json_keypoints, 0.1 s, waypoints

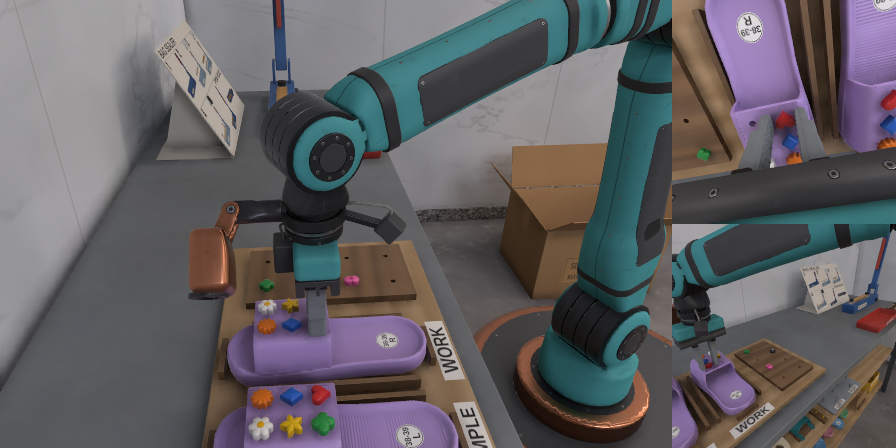R 655 164 100, 0 0 -100, 13 99 0, 25. Camera 742 639 512, -20 -84 -50, -97 23 0
{"arm": {"points": [655.0, 164.0, 220.5, 652.0, 141.5, 100.5, 657.8, 186.3, 100.5]}}

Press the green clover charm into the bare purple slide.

{"arm": {"points": [655.5, 164.3, 220.7, 652.0, 141.7, 100.7, 658.1, 186.5, 100.6]}}
